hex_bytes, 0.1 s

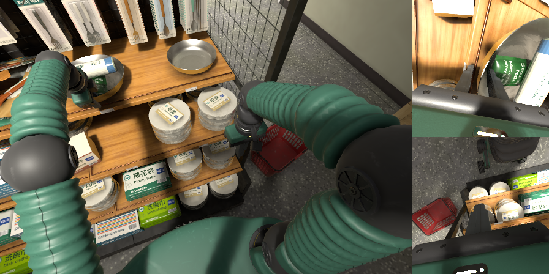R 113 591 318, 0 100 0, -94 0 -35, 0. L -418 565 523, -14 91 39, -31 -42 85, 31. Base. Head -20 57. Camera 1465, 0 84 54, 100 0 0

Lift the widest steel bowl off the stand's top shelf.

800800800800800800FFF800800800800800800FFF800800800800800
